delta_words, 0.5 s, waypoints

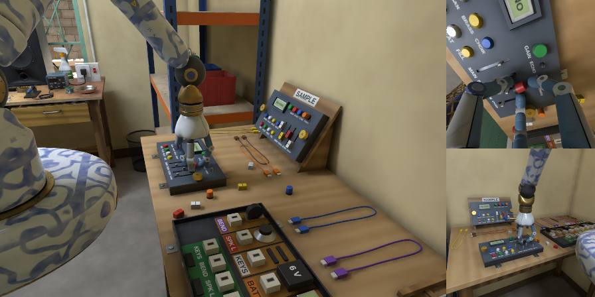R -77 384 697, 0 100 0, 85 0 -53, 29, tips 0 -23 146, 20 11 146, -20 11 146. Base. Camera 426, 1 43 90, 100 -1 0

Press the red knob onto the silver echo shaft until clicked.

R down 1 tipaway 0 close 20t500511500i490494500m510494500 B500500500
